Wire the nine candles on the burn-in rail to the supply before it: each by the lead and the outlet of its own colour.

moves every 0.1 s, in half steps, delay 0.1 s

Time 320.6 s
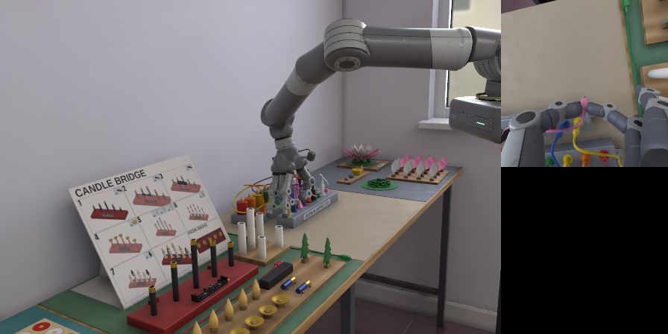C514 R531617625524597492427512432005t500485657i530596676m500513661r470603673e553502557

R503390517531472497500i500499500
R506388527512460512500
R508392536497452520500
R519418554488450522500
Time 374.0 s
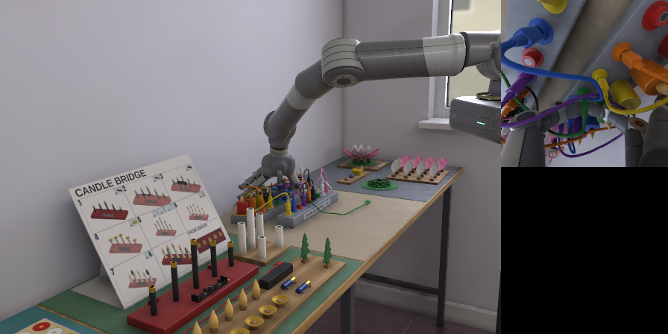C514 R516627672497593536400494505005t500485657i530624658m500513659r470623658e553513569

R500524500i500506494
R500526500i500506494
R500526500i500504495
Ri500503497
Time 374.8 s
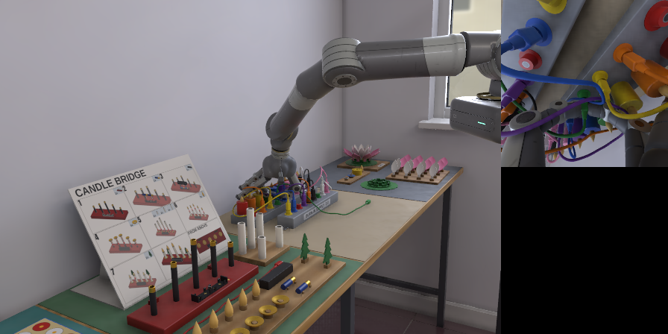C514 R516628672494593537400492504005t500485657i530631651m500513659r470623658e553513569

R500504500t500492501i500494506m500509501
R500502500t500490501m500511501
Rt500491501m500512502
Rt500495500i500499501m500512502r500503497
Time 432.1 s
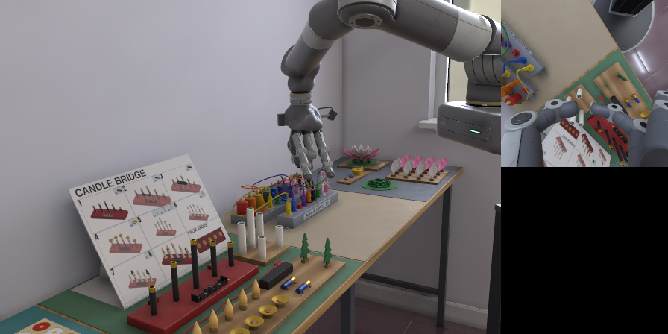C514 R528582583500600501531501405019t500478658i530622659m500520660r470624657e551480494

R460500422500430500500e529506448
R462500425500430500500e531504450
R462500427498430500500e528508456
R462500425498430500500
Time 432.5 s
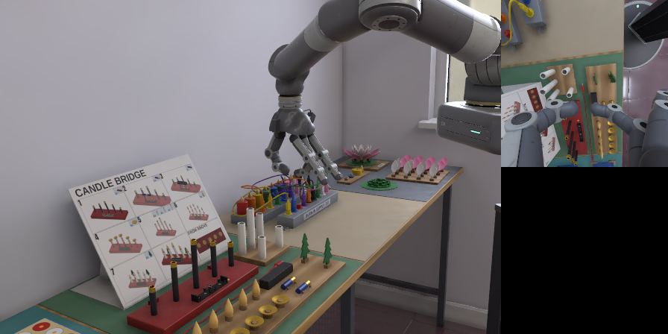C514 R519582566500600501576500435019t500478658i530622659m500520660r470624657e557482481

R462500427500432500500
R460500424500432500500
R462500425498430500500
R460500426498430500500e523512469
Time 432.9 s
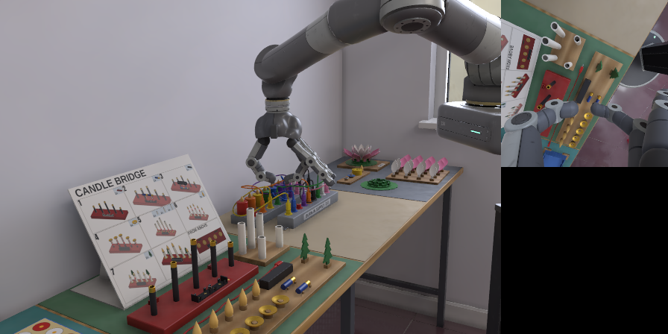C514 R510582549501600501599500484019t500478658i530622659m500520660r470624657e564483472

R457502428500430502500e521516471
R457504428500430502500e518514477
R456504428500432500500e513514482
R452506427502432500500e514522480
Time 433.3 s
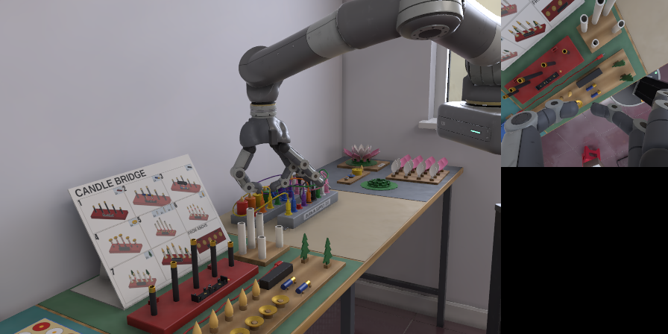C514 R501583532500600501593499538019t500478658i530622659m500520660r470624657e569486466

R446508422506432503500
R440510421507432505500
R436510420509430508500
R436514424509430508500
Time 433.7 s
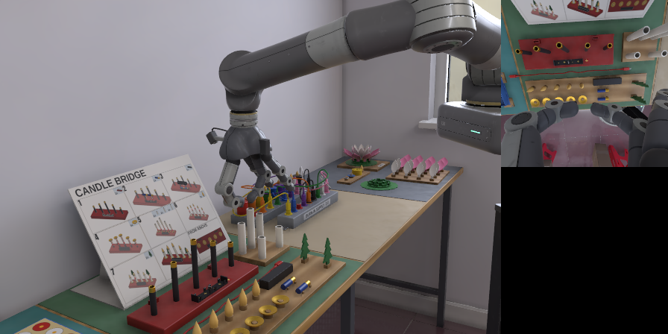C514 R488585515497600505560498580019t500478658i530622659m500520660r470624657e572492462

R436514422507432509500e509538485
R436516424504432511500e506538489
R436516424504432513500e497536495
R434514424502432513500e494530501
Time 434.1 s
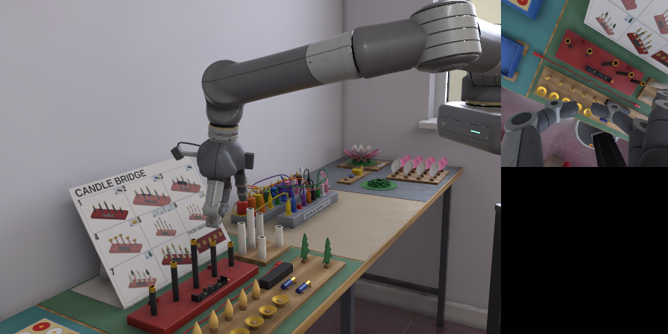C514 R474588498487599507510495599019t500478658i530622659m500520660r470624657e573500459

R434514424500432512500e486526508
R433514426500430514500e480526513
R432514425498430514500e474526520
R435516426496432513500
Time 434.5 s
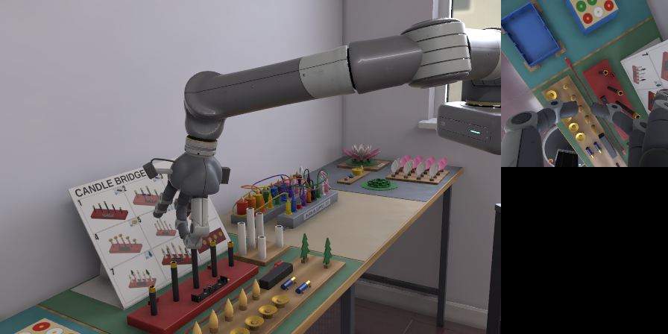C514 R459592480478598498458492590019t500478658i530622659m500520660r470624657e570506460

R437518430494432513500
R445534440492438511500
R453556452492452509500
R467580468495472505500
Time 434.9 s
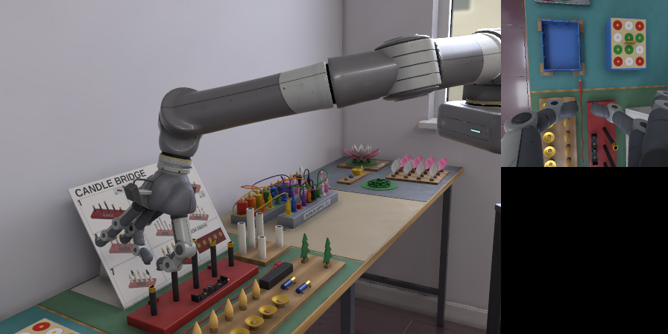C514 R446598465476595483420490559019t500478658i530622659m500520660r470624657e561512469

R482598485495490503500
R492606497
R498602502498502502500
R499588504
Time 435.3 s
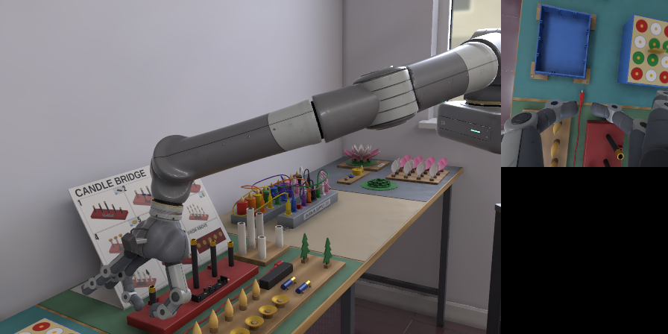C514 R443620461476595480415490552019t500478658i530622659m500520660r470624657e555526478

R499576506
R499556504
R499534504
R498514502
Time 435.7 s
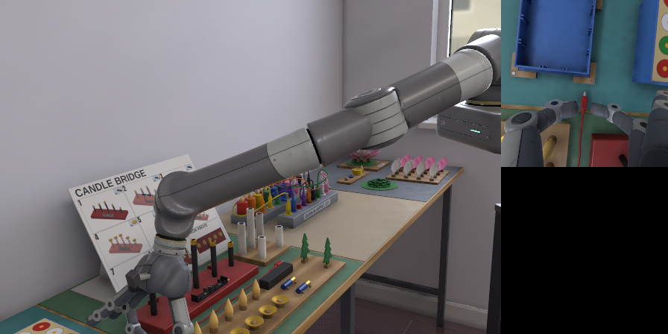C514 R443635461476595479415490552019t500478658i530622659m500520660r470624657e553536485

R500506500
hold
hold
hold
hold
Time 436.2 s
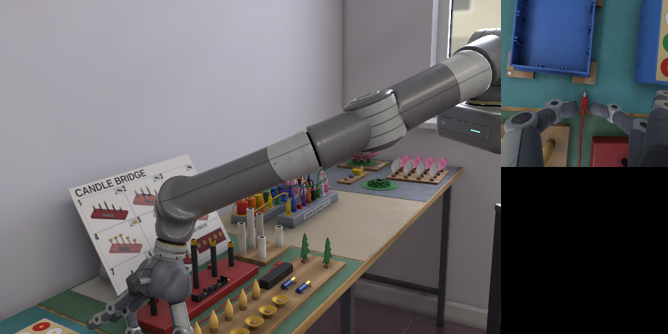C514 R443636461475595479416490553019t500478658i530622659m500520660r470624657e553537487

hold
hold
R500498502
hold
R500500502
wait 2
R498512502500504500500t500504500i500502498m500496500
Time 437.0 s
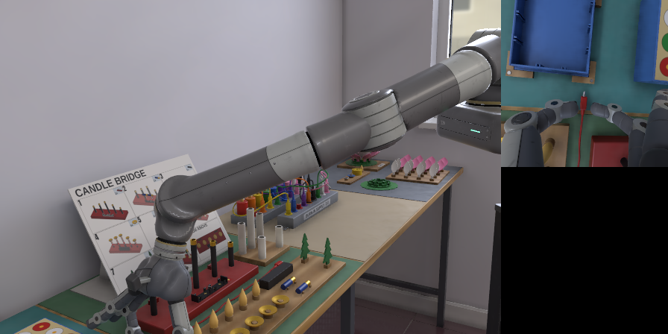C514 R443636461475595479416490553019t500478658i530622659m500520660r470624657e552537487

R497522504500508500500m500495500
R497520504t500504500m500495500
R498512500t500504500i500503497m500495500
Rm500495500
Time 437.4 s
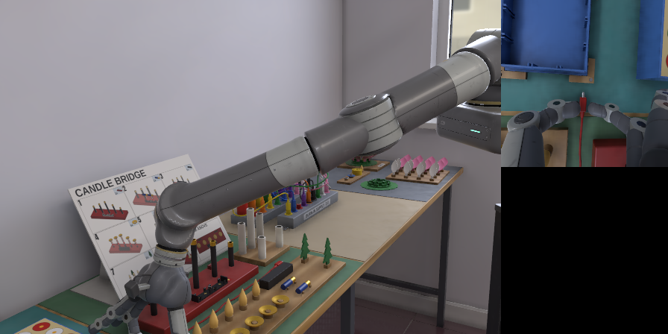C514 R442639462475595480418490556011t500482658i530621660m500515660r470624657e552540489

R500502500t500503500m500495500
Rt500498500m500498500
R500498500t500500499i500503497m500497498r500499501
R500482500501500504500t500502498i500500499m500495496r500494505
R500460500505500507500i500498502m500496497r500493506
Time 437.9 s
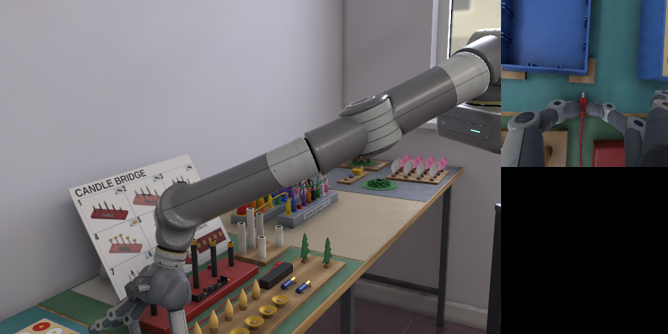C514 R442639462474595480418489556006t500482658i530621661m500511660r470624657e551540490

R502434498505500505500t500504499i500497502m500495498r500492506
R502412500504500503500i500496503m500495498r500492506
R500394502504500499500t500505498i500496503m500494497r500492506e517442458
R500380500t500505497i500497502m500493496r500492505e512440467
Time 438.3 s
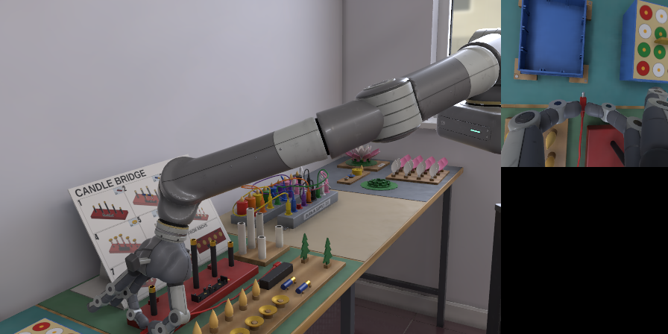C514 R442623462471594483418485555005t500483658i530612667m500511660r470615665e557531478

R500374498503502496500t500506497i500498501m500492496r500492505e508430477
R500372500503502496500i500499501r500492505
R500370502r500492505
R500370502504500499500i500502498r500492505
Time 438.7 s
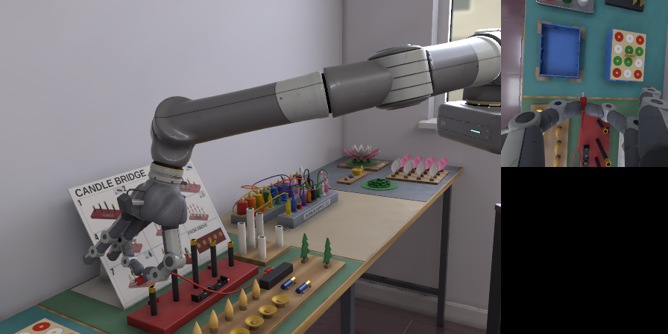C514 R443596462472595484418485556005t500483658i530606672m500511660r470605671e559516471

R500370500504500501500r500492504
R500370500504500501500
R498370500
R500370502504502499500i500505497r500497501
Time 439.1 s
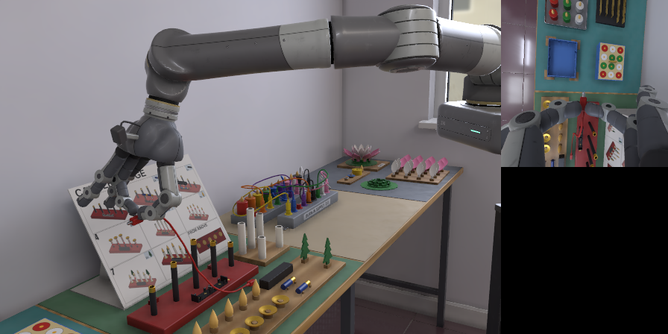C514 R443567462471595487418483555005t500483658i530603674m500511660r470597675e561500470

R506376513504502499500
R516386525505500497500t500505497m500493497e501446516
R534414550506502487500m500492496
R550446573508502477500
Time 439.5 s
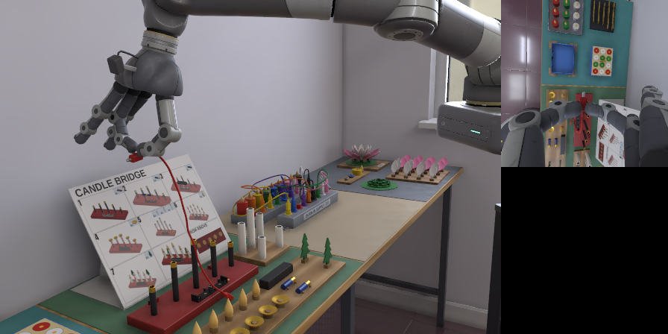C514 R445541466473596490419483556005t500483658i530607671m500511660r470595676e562486473

R556462587508502475500
R558466589508502475500
R557470583508502477500
R549476571508500479500
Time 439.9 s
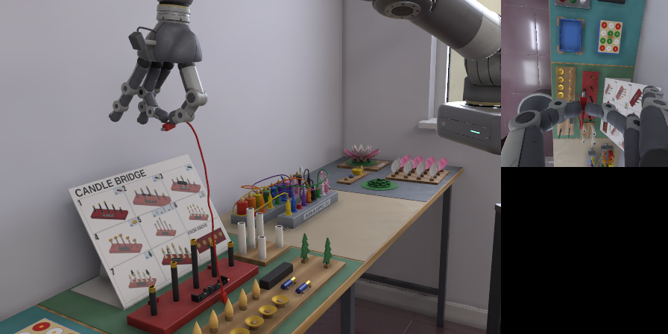C514 R458532484490599496418494557005t500483658i530608671m500511660r470594676e563477477

R534484550507500483500
R519492530504500489500
R510498514
Rt500504498m500495498
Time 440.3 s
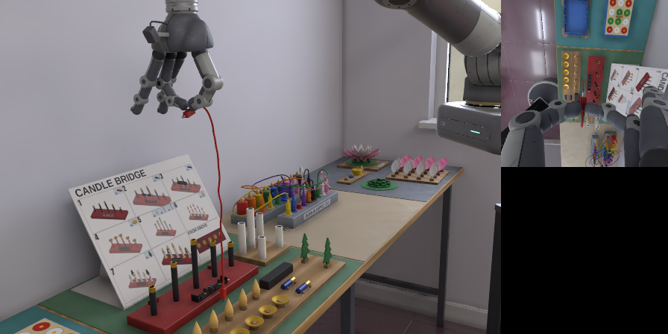C514 R465528494499600500417500556005t500483658i530608671m500511660r470594676e562472481

Rt500503498i500502498m500497498r500504498
Ri500504497r500507497
Ri500505496r500509496
Ri500507495m500496498r500508496
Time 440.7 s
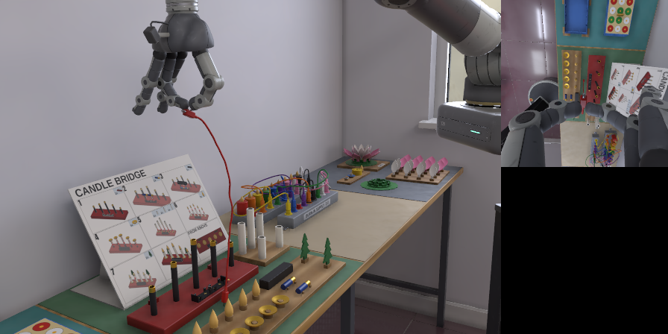C514 R465528494500600500417500556005t500483658i530606671m500511660r470599674e562472481

hold
Ri500507495r500504498
hold
hold
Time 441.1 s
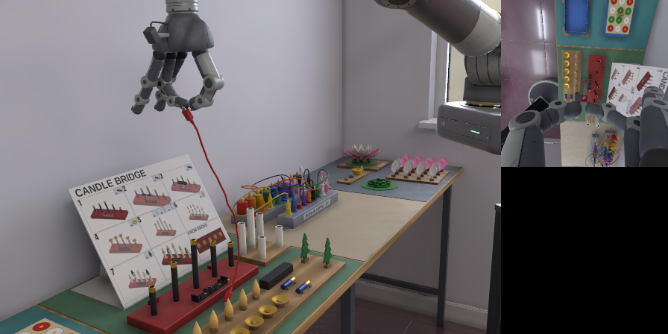C514 R465528494500600500417500556005t500483658i530610669m500511660r470606671e562472481

hold
hold
hold
hold
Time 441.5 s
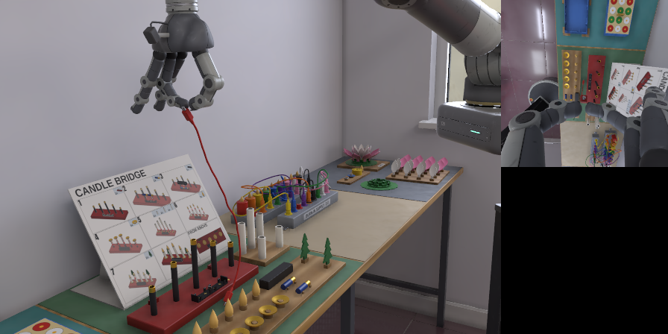C514 R465528494500600500417500556005t500483658i530611668m500511660r470607670e562472481

hold
hold
hold
hold
